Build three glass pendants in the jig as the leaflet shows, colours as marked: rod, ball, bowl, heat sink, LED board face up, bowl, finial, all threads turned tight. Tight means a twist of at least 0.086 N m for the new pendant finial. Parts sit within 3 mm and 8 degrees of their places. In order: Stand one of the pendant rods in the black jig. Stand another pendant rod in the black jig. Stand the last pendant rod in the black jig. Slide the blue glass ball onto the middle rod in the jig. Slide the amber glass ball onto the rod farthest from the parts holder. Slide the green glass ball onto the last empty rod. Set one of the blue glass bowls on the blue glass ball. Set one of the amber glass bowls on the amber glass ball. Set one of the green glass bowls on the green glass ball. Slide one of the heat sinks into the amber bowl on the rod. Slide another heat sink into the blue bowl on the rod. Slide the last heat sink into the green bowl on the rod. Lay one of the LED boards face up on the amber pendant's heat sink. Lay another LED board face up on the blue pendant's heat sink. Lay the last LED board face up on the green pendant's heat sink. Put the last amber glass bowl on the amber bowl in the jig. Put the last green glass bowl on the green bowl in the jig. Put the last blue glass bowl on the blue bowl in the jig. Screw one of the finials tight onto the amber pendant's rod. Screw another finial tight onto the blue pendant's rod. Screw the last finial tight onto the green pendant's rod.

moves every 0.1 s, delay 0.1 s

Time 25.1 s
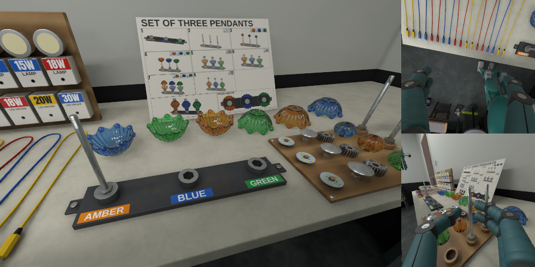C532 R613532325411500545545500589022t500480646i512519647m488519647e640481249 L393488254500600499593500537126t500575645i512426647m488426647e382423181 E482532

R493501506
R491501507
R492500506
R493500505
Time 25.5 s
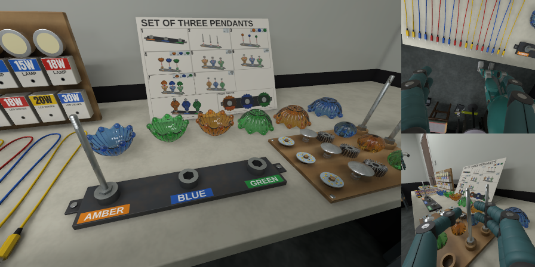C532 R610532327411500545545500589022t500480646i512519647m488519647e640482250 L393488254500600499593500537126t500575645i512426647m488426647e382423181 E482532

R494500503
R496500502
hold
R500500500
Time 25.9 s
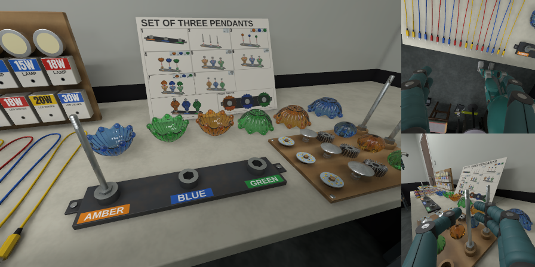C532 R608532329411500545545500589022t500480646i512519647m488519647e639482251 L393488254500600499593500537126t500575645i512426647m488426647e382423181 E482532

hold
Rt500505500i500496500m500496500
Rt500506500i500495500m500495500
Rt500506500i500495500m500495500
Rt500506500i500495500m500495500
Rt500506500i500495500m500495500
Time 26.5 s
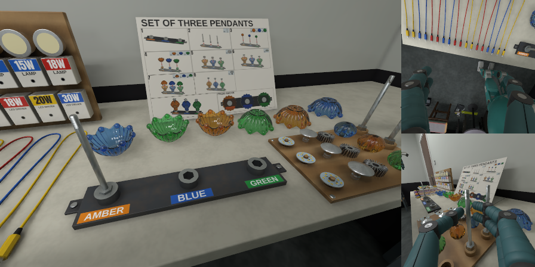C532 R608532328411500545545500589012t500485646i512515647m488515647e639482251 L393488254500600499593500537126t500575645i512426647m488426647e382423181 E482532

Rt500506500i500495500m500495500
Rt500501500i500495500m500495500
Rt500504498i500497499m500497499
Rt500508496i500495497m500495497
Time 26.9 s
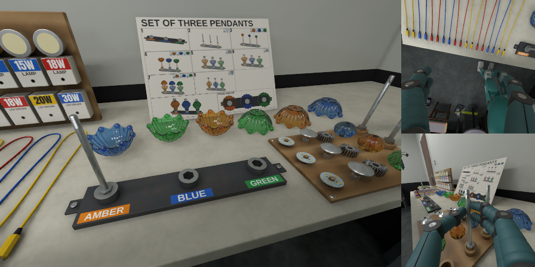C532 R608532328411500545545500589005t500489647i512511647m488511647e639482251 L393488254500600499593500537126t500575645i512426647m488426647e382423181 E482532

Rt500513494i500493496m500493496
Ri500492496m500492496
hold
Rm500491497
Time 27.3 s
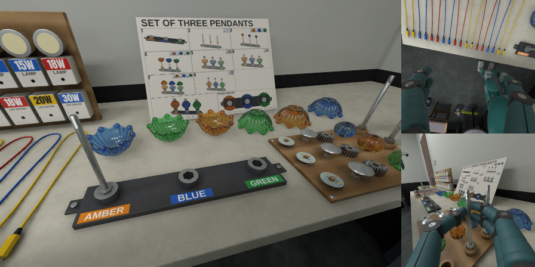C532 R608532328411500545545500589003t500490645i512511646m488511646e639482251 L393488254500600499593500537126t500575645i512426647m488426647e382423181 E482532

hold
hold
R500493500
R500484500
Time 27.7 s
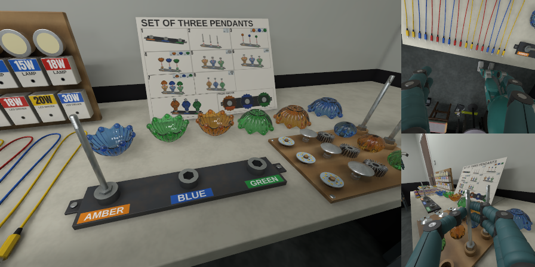C532 R608532328411500545545500589003t500490645i512511646m488511647e639482251 L393488254500600499593500537126t500575645i512426647m488426647e382423181 E482532

R499473500
R495467498
R477474494
R459485490
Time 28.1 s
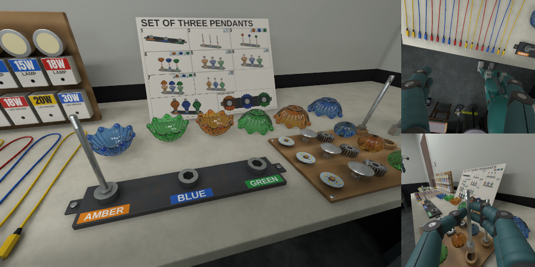C532 R607522328411501545545500589003t500490645i512511646m488511647e640471250 L393488254500600499593500537126t500575645i512426647m488426647e382423181 E482532

R450494488500500501500
R446498487
R446500486
R446500486
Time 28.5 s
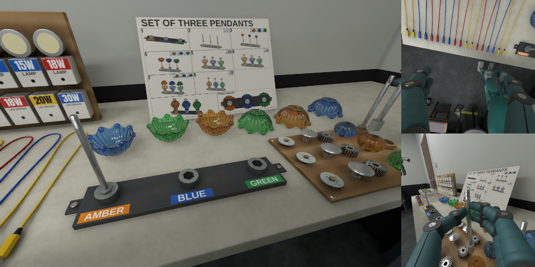C532 R587518323411500545545500589003t500490645i512511646m488511647e639458252 L393488254500600499593500537126t500575645i512426647m488426647e382423181 E482532

R445500486
R445500487
R446499487
R446499486
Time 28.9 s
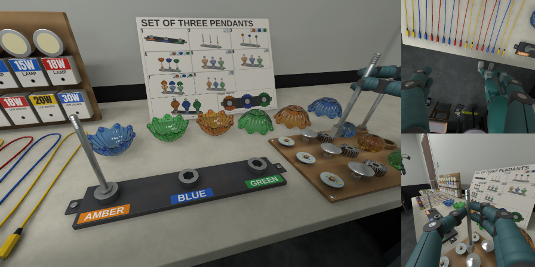C532 R563518318411500545545500589003t500490645i512511646m488511647e639460252 L393488254500600499593500537126t500575645i512426647m488426647e382423181 E482532

R446500486
R446500488
R445500489
R445501492500500500500
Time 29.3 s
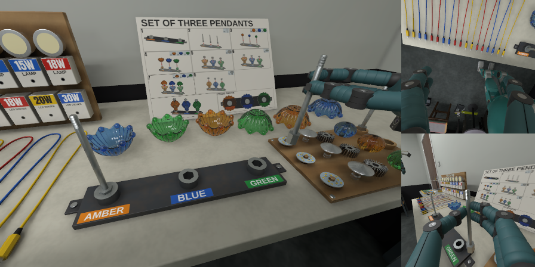C532 R540518312411500545545500589003t500490645i512511646m488511647e641475249 L393488254500600499593500537126t500575645i512426647m488426647e382423181 E482532

R445501496
R445500500
R448499498
R452500493e447576481
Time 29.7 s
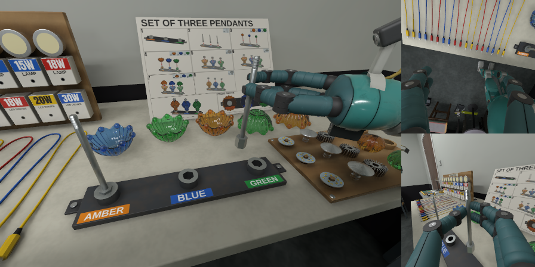C532 R516519310411500545545500589003t500490645i512511646m488511647e632507246 L393488254500600499593500537126t500575645i512426647m488426647e382423181 E482532

R459503486e450558479
R469507480
R481513481500500500500
R491517489
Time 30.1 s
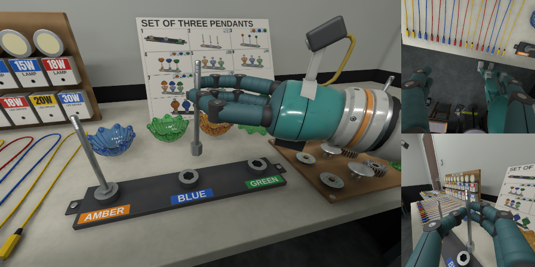C532 R498520304411500545545500589003t500490645i512511646m488511647e612534236 L393488254500600499593500537126t500575645i512426647m488426647e382423181 E482532

R497514497
R499507500
hold
hold
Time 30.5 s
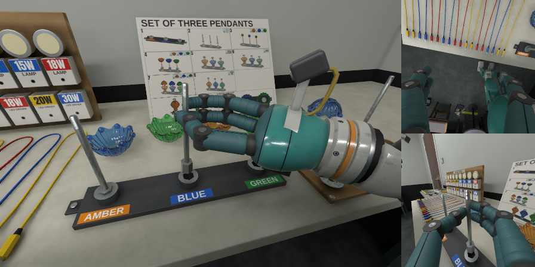C532 R496525301411500545545500589003t500490645i512511646m488511647e610535234 L393488254500600499593500537126t500575645i512426647m488426647e382423181 E482532

R500500500500501499500
R499503499500507498500
R498506499499512498500
R499506500499509498500
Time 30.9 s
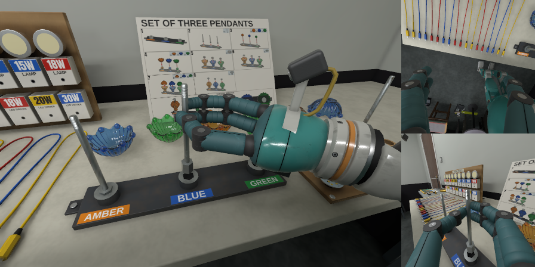C532 R496526301413501549549500587003t500490645i512511646m488511647e606538229 L393488254500600499593500537126t500575645i512426647m488426647e382423180 E482532

R500504500
R501505501
R501507501
R500507500t500510496m500490496
